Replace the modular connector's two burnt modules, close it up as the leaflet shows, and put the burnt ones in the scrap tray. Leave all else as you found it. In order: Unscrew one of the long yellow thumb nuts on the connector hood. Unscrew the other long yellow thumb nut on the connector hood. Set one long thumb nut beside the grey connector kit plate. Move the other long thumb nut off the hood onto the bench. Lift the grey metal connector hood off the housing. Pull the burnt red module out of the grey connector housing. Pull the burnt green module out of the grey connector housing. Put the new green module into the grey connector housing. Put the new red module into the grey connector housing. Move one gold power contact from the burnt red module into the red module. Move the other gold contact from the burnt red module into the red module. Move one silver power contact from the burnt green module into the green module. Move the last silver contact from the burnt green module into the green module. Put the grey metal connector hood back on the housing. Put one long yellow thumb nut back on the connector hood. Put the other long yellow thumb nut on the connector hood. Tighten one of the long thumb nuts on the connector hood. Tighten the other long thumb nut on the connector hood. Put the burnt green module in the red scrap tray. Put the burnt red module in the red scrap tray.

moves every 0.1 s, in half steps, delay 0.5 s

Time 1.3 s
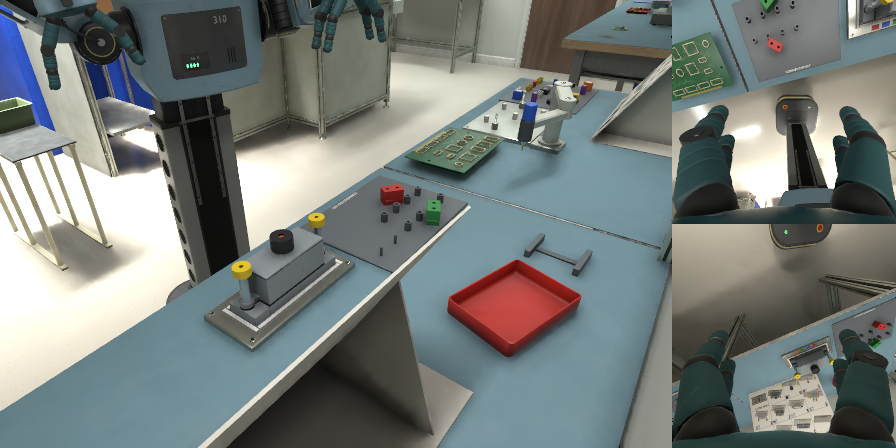C533 R399546439529596495586477546112t519434631i519566631m481566631r481434631e321511483 L505546487500600500420500441112t519566631i519434631m481434631r481566631e517524555

R630498529511478452500e567636410
R647506543518472466500e599608405
R659522554523466487500e632570403
R657544564525464512500e647532413
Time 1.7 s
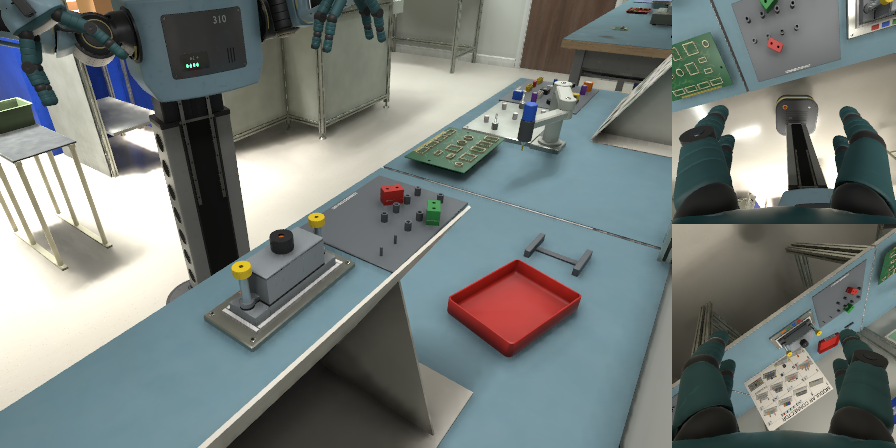C533 R402547435557582493576450541112t519434631i519566631m481566631r481434631e313536477 L505546487500600500420500441112t519566631i519434631m481434631r481566631e517524555

R644562572521466533500e654500428
R628570578511468548500e652474445
R607572577498472557500e645452463
R586568570484478559500e639436480 Le499504497
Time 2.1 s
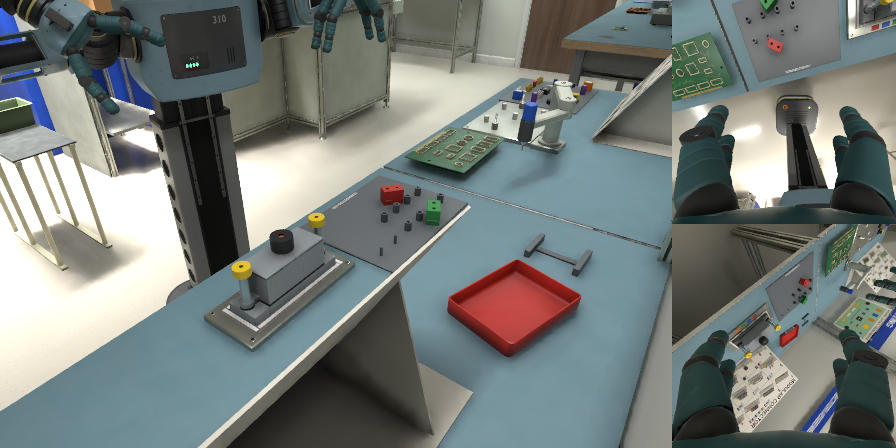C533 R429548441577563513552427545112t519434631i519566631m481566631r481434631e329556461 L505546487500600500420500441112t519566631i519434631m481434631r481566631e517525555

R564562552474484560500e626426495
R543552536468490555500e608424507
R528540519464496550500e594426517
R516528506464500543500e577432522
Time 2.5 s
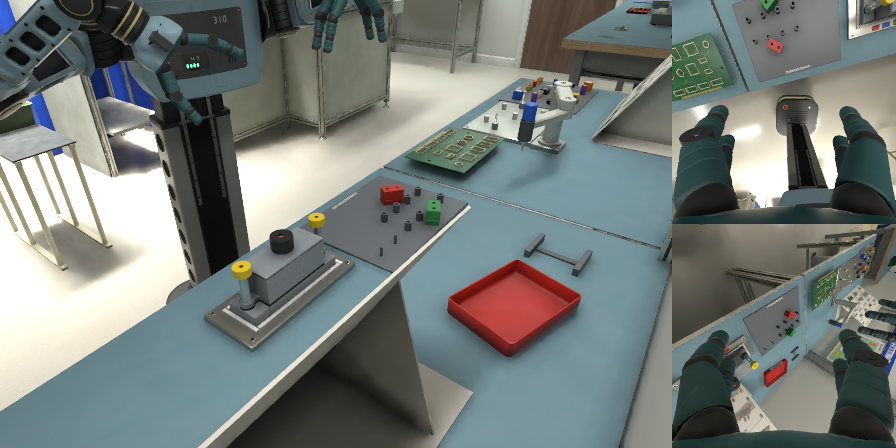C533 R450559453558575532558435548112t519434631i519566631m481566631r481434631e357553450 L505546487500600500420500441112t519566631i519434631m481434631r481566631e517524555

R507518497467504535500e561442524
R502508494472504527500e546456521
R498504492478504519500e532470517
hold
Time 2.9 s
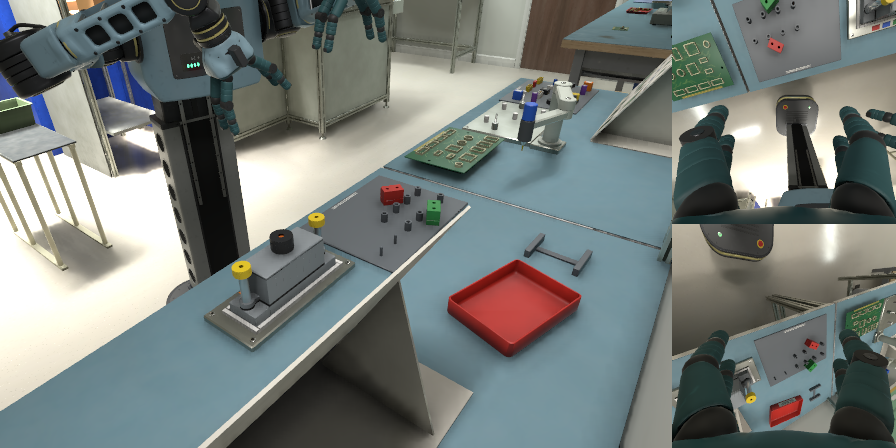C533 R461570462524594523570467563112t519434631i519566631m481566631r481434631e377540450 L505546487500600500420500441112t519566631i519434631m481434631r481566631e517525555

hold
hold
hold
hold
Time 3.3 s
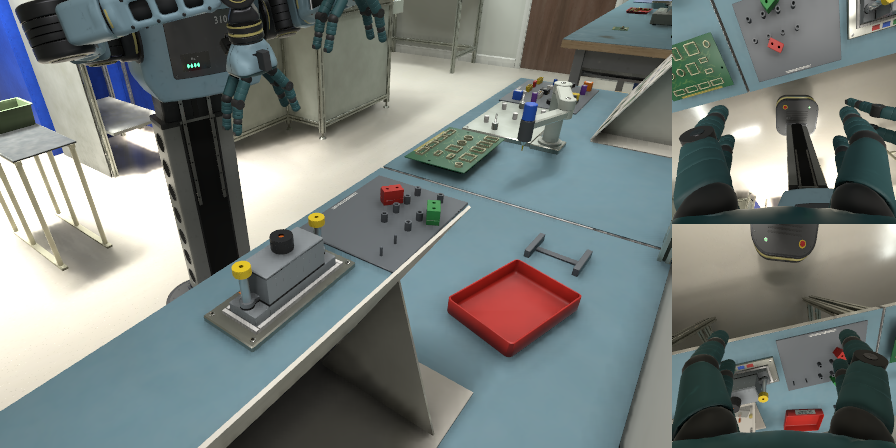C533 R463574461503600504575495565112t519434631i519566631m481566631r481434631e386531454 L505546487500600500420500441112t519566631i519434631m481434631r481566631e517525555

hold
hold
R498498503
hold
hold
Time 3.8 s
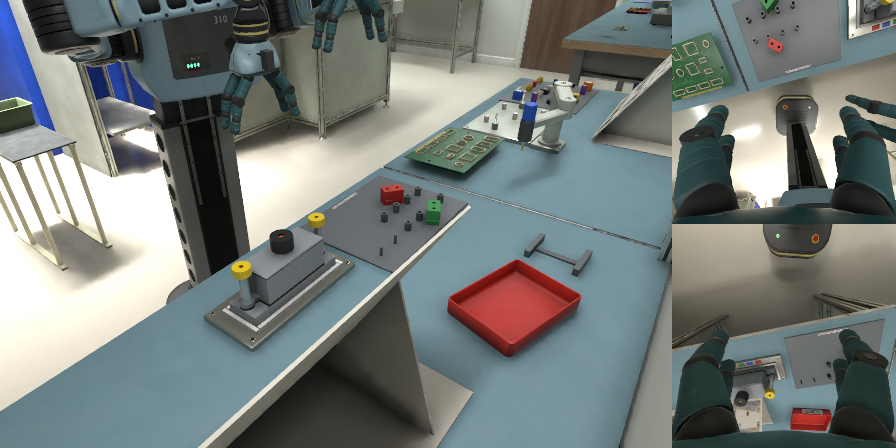C533 R463574461500600500576500565112t519434631i519566631m481566631r481434631e387530455 L505546487500600500420500441112t519566631i519434631m481434631r481566631e517525555

R498498503
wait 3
B502499500
B507495500
B515488500
B524482500
R494504491500500500500 B532477500
R496502492 B539472500
B544467500
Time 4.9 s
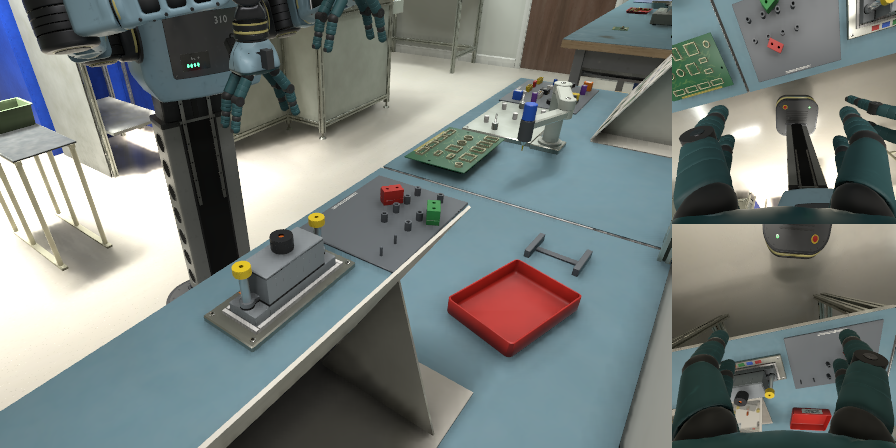C533 R463573459500600500576500565112t519434631i519566631m481566631r481434631e387530453 L506546486500600500420500441112t519566631i519434631m481434631r481566631e517525553

B548464500
B550463500
B551463500
B550464500
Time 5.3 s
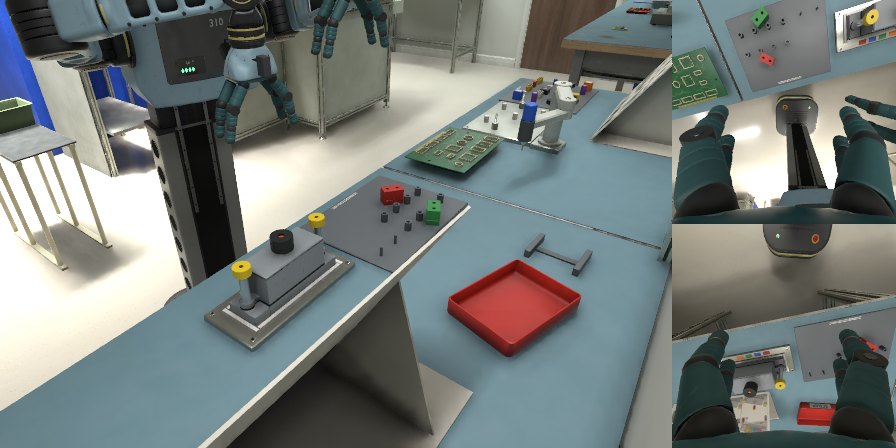C533 R463574443500600500576500565112t519434631i519566631m481566631r481434631e387530437 L506546469500600500420500441112t519566631i519434631m481434631r481566631e517525537

B548465501
B543468501
B538472500
B531477500
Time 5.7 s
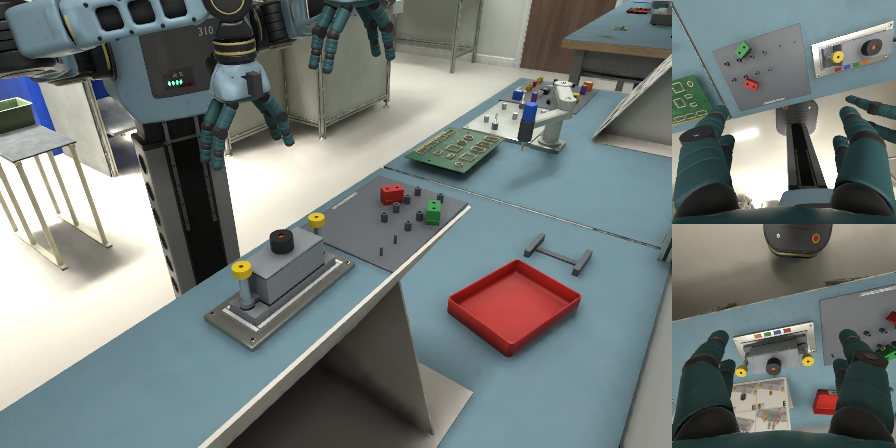C533 R462574416500600500576500565112t519434631i519566631m481566631r481434631e387530410 L505546443500600500420500441112t519566631i519434631m481434631r481566631e517525511

B524483500
B515489500
B507495500
hold
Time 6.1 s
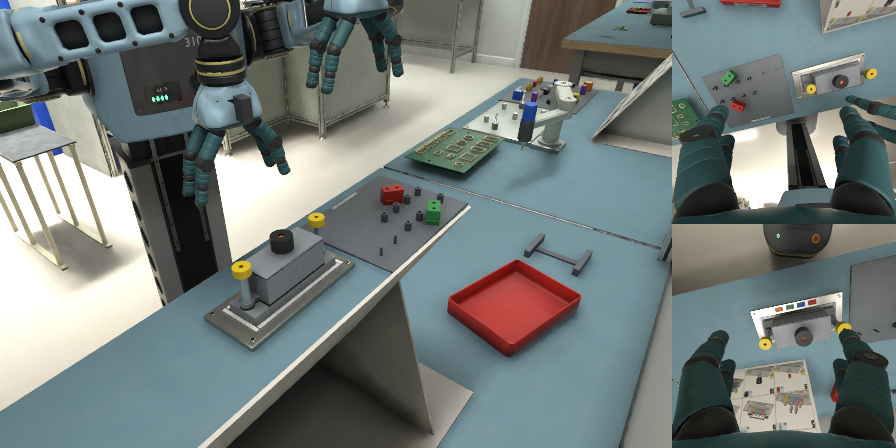C533 R463574392500600500576500565112t519434631i519566631m481566631r481434631e387530387 L506546419500600500420500440112t519566631i519434631m481434631r481566631e517525487

hold
L501500503
hold
hold
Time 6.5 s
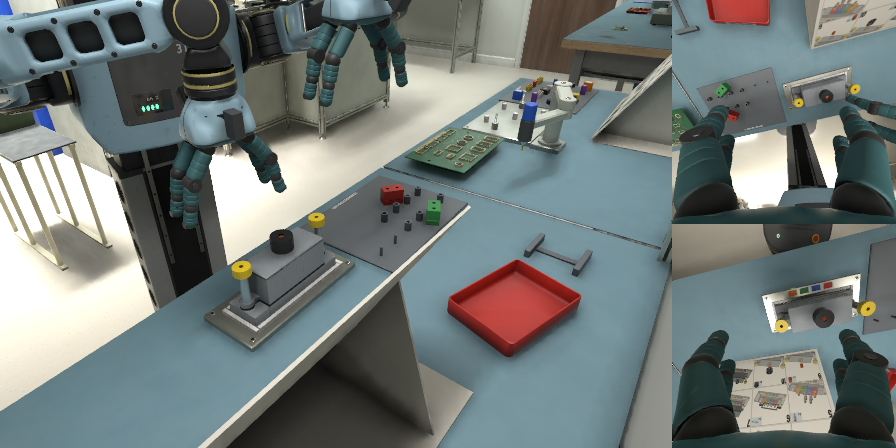C533 R463574383500600500576500565112t519434631i519566631m481566631r481434631e387530378 L506546410500600500420500440112t519566631i519434631m481434631r481566631e517525478

hold
hold
hold
hold
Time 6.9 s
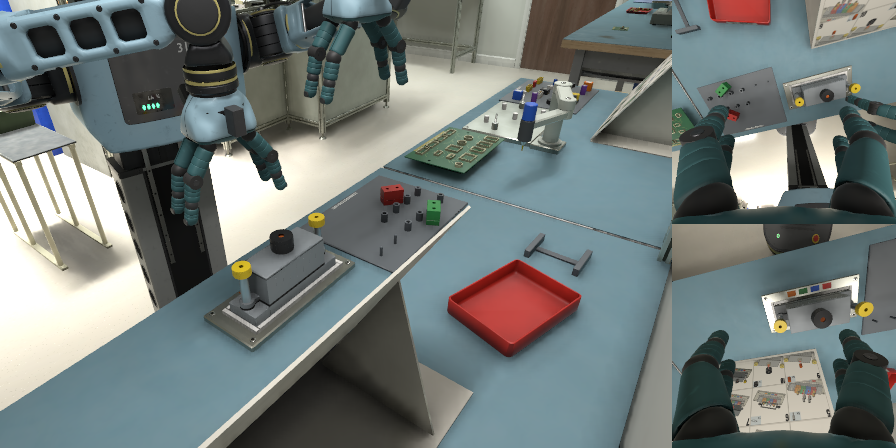C533 R463573384500600500576500565112t519434631i519566631m481566631r481434631e387530378 L506546411500600500420500440112t519566631i519434631m481434631r481566631e517525478

hold
R499502497500516500500t500504500i500495500m500495500r500505500 L494500501500514500500t500495500i500505500m500505500r500495500
R500508493500532500500t500512500i500488500m500488500r500512500 L491500503500532500500t500488500i500512500m500512500r500488500e497486505
R501528488500548500500t500512500i500488500m500488500 L482498505500562500500t500488500i500512500m500512500r500488500e492468512
